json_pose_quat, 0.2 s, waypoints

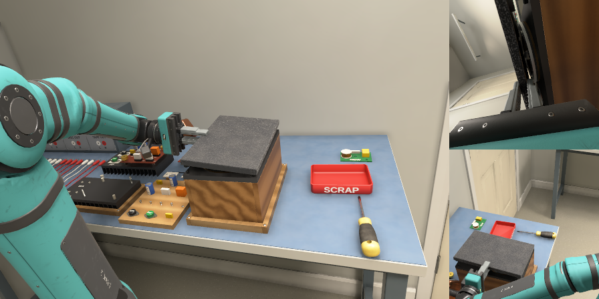R 439 -72 178, 0 -99 -11, 3 11 -99, 14. Camera -232 -413 476, 84 36 -42, 33 -93 -15
{"arm": {"position": [0.439, -0.072, 0.178], "rotation": [0.009, 0.011, 0.744, -0.668], "gripper": 0.014}}

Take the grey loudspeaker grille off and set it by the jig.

{"arm": {"position": [0.439, -0.072, 0.221], "rotation": [0.060, 0.073, 0.763, -0.639], "gripper": 0.000}}
